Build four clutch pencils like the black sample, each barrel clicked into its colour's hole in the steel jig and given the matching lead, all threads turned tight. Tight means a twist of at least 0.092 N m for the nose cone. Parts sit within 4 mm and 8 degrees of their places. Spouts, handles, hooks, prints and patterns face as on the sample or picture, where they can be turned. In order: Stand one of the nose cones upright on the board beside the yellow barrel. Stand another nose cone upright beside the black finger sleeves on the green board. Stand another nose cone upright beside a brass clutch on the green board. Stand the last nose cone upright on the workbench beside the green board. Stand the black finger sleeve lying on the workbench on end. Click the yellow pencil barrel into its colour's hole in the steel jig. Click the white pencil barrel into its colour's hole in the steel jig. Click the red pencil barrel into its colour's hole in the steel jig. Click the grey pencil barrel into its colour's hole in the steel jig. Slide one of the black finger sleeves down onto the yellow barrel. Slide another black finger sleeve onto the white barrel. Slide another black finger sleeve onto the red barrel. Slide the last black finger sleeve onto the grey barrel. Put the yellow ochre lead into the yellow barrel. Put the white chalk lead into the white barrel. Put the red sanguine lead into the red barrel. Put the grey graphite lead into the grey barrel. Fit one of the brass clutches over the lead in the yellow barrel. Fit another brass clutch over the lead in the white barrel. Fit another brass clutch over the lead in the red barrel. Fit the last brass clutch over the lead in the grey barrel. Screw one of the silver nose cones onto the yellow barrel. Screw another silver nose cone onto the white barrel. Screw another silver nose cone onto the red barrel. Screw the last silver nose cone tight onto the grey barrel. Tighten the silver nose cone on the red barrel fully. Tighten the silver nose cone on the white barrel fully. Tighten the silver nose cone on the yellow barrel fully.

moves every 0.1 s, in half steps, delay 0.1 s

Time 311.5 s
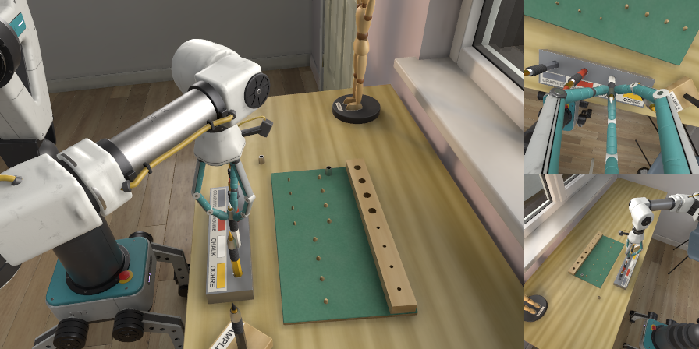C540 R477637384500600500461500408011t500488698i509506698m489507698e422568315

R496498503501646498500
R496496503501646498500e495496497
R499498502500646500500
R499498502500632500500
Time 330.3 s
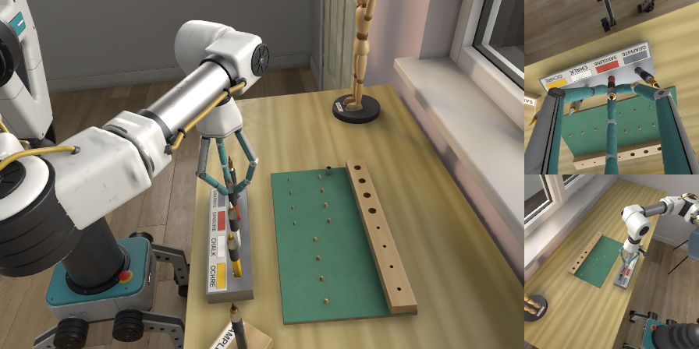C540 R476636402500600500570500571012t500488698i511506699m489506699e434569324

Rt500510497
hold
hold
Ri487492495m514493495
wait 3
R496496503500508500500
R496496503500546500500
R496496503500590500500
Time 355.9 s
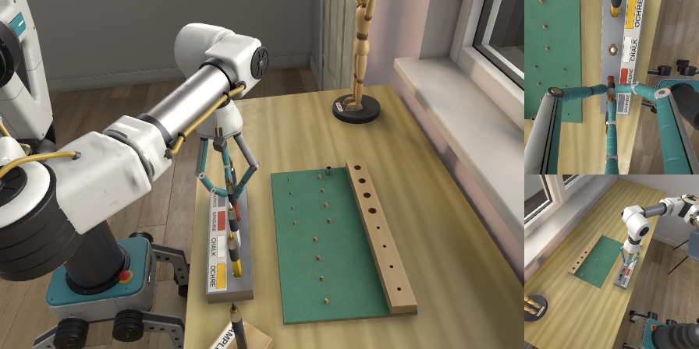C540 R475637402500600500408500538018t500484698i513507699m486509699e434570323

Rt500497501i504502501m498501501
Rm498501501
R498496504
Rm499500500
R499484502t500498500i502501500m498500500
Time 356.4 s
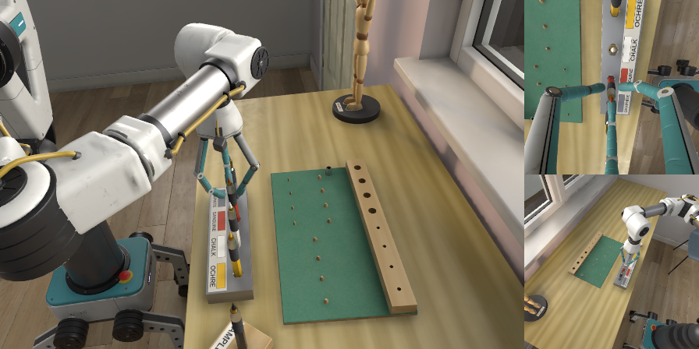C540 R475637402500600500408500538026t500481699i517509700m483510700e434570323

R497466501
R500436504500498500500i501501500
R505408509500494500500
R530418525500480500500
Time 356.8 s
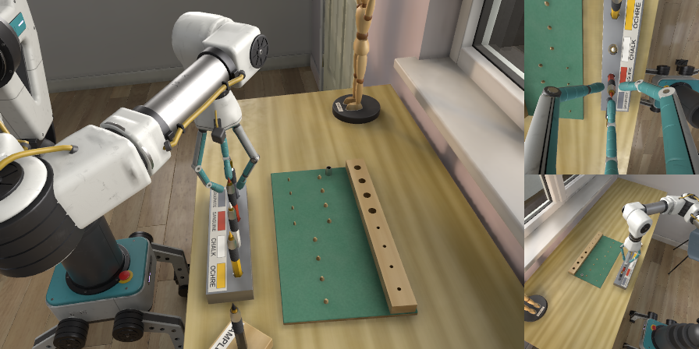C540 R476629402500600500407500538029t500479699i519510700m482510700e435568324

R563454550498460499500
R588504566498444499500
R602540575498436499500
R602562575500434500500
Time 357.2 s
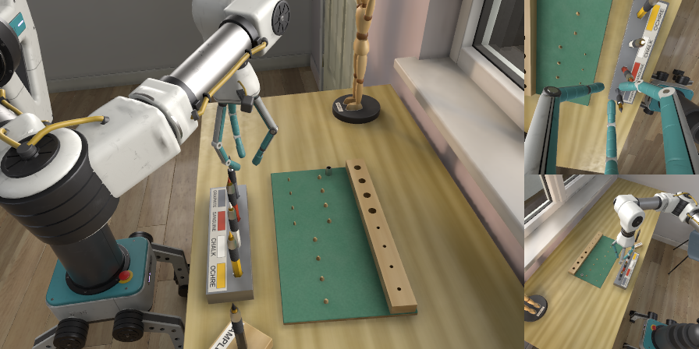C540 R488626411500600500401500512029t500479699i518510700m482510700e446567335

R602570575501434498500
R602574575501434498500
R602574575499436497500
R602574575499436497500
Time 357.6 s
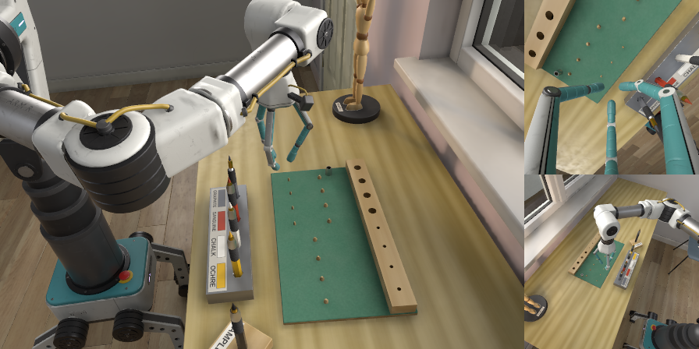C540 R505638423499600500403499475029t500479699i518510700m482510700e456572350

R602574575499436497500
R598572573502436496500
R592568568502440496500
R577558557502448496500
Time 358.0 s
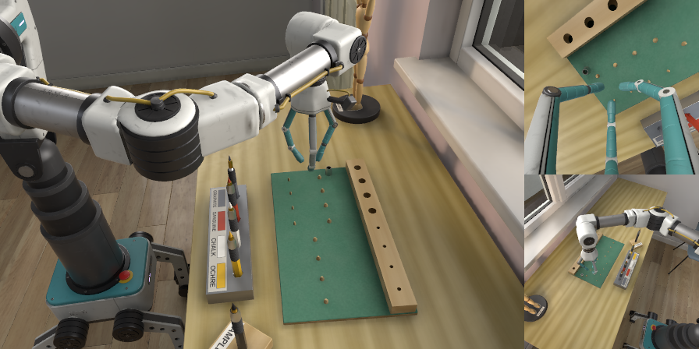C540 R522650435499600500418499442029t500479699i518510700m482510700e464576368

R561544544500460496500
R539526530500474496500
R519512516
hold
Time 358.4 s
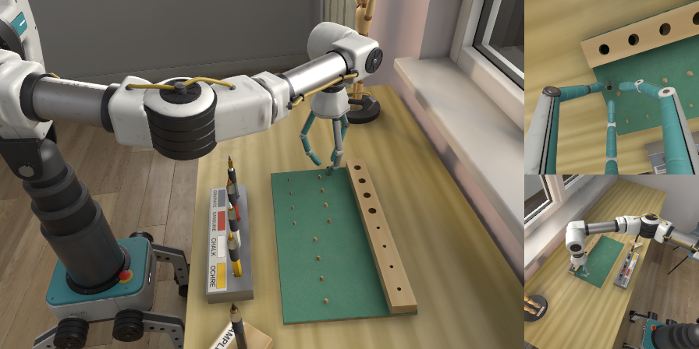C540 R530656441500600500430500428029t500479699i518510700m482510700e466578379

hold
R497498501500500500500
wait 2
R497510501t500503500i497498500m503498500
R496522503t500502499i497498499m504498499
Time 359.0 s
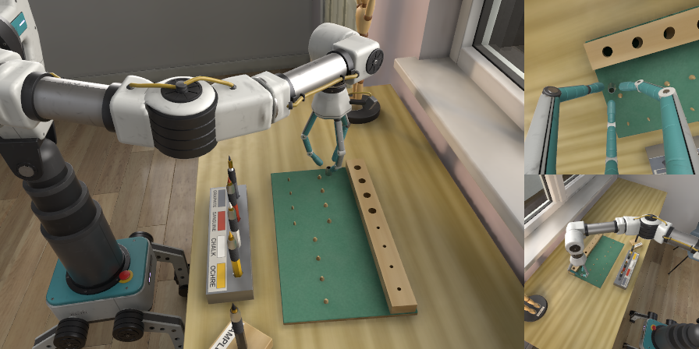C540 R531657441500600500431500428028t500479699i518510700m482510700e466578379

R495532502t500506498i491495497m509495497
R495532502t500503500i497498500m503498500
R496522503t500502501i498499501m502499501
R497510501t500501502i499500502m501500502
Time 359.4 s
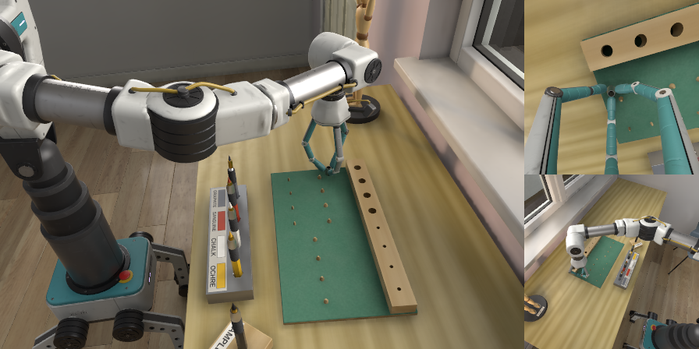C540 R530662441500600500431500428017t500484699i513507699m488507699e466581379

Rt500503501
Rt500502499i497498499m503498499
R497498501t500506498i492495497m508495497
Rt500509497i488493495m512493495
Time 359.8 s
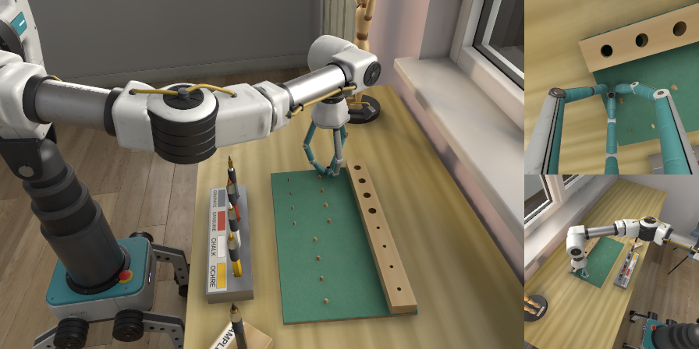C540 R530662441500600500431500428013t500486699i511506699m489506699e466581379

Rt500509497
Rm511494496
Ri489493496
hold
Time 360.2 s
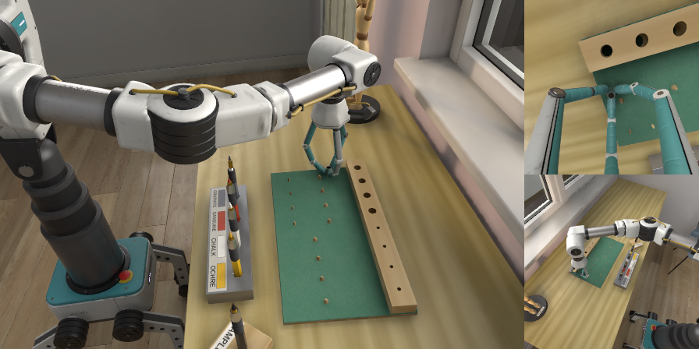C540 R530663441500600500431500428011t500487699i510507699m490506699e466581379

R494490499500494500500m512494496
R487476498500482500500
R473462492500460500500
R456450486500434500500
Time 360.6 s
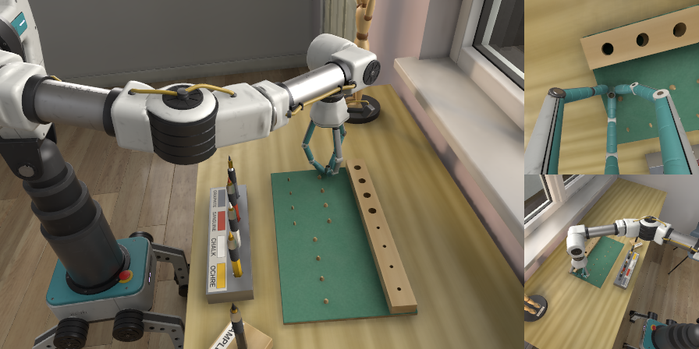C540 R529660441500600500437500422011t500487699i510507699m491506699e465580377

R441444479500410500500
R432444474500396500500i489492495m510493495
R428444475499390502500
R428444475499388502500
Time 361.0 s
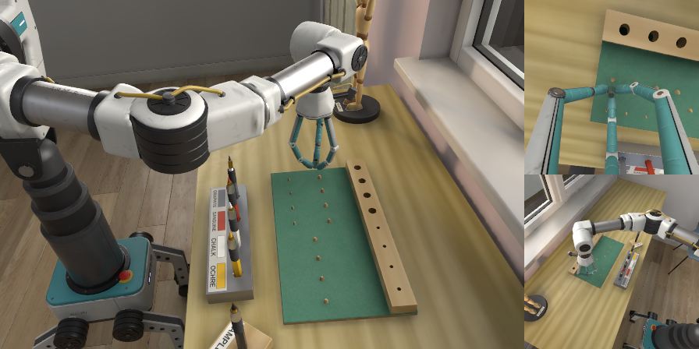C540 R519651437501600500487500401011t500486699i510506699m491505699e463576366

R428444475499386502500
R428446475499386502500
R428446475499386502500m509494496
R428448475499386502500
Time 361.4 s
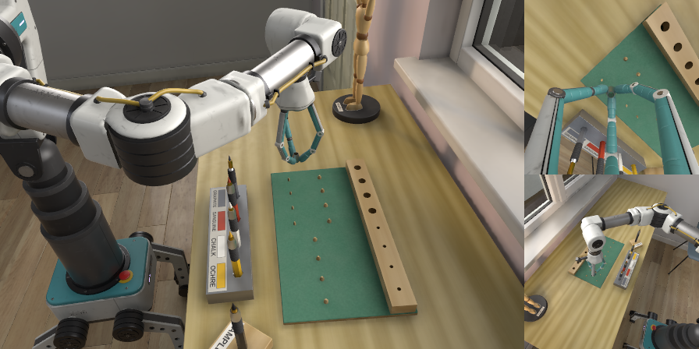C540 R508643432501600500550500413011t500486699i510506699m491505699e460572357

R428448475499386502500e476472449
R428448475499386502500
R429450473499386502500
R428450475499386502500
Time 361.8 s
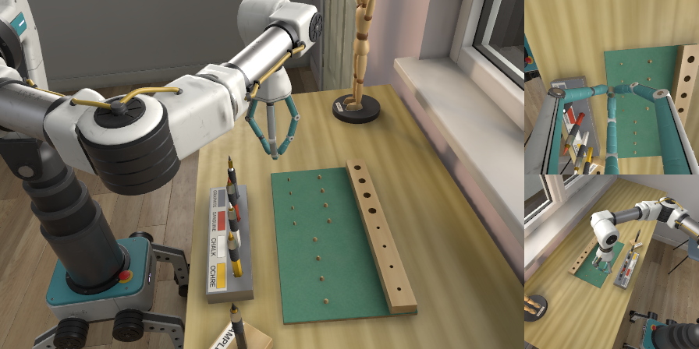C540 R496634428501600500592499461011t500486699i510506699m491505699e456568349

R428452475499386502500i490491495
R426454474499386502500
R428458475499388502500
R432462476499390502500
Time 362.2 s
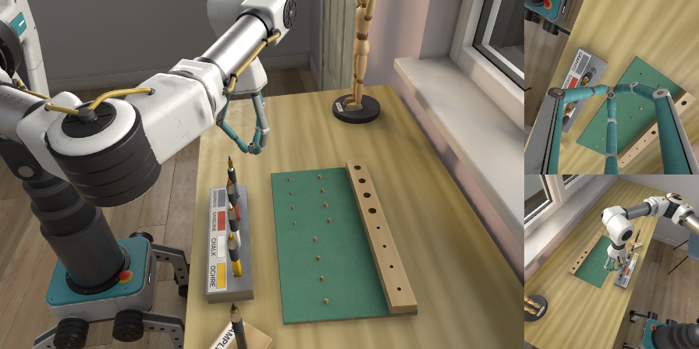C540 R484627423501600500597499524011t500486699i511505699m491505699e451565341

R439472480499402502500
R452486484499422502500i489494496
R466496488499448502500e483496479
R480500495
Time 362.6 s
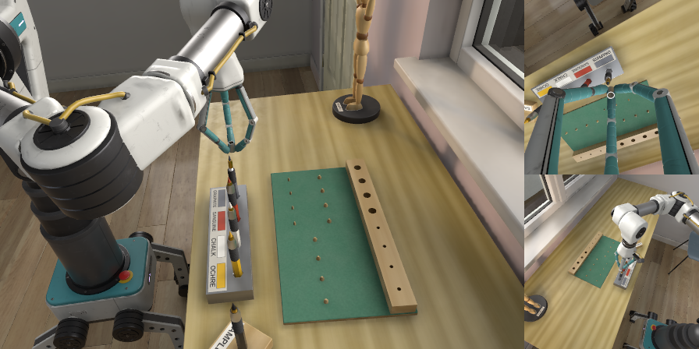C540 R476624420500600500575500567011t500486699i511505699m490505699e448564337

R491500500500488500500
hold
hold
hold
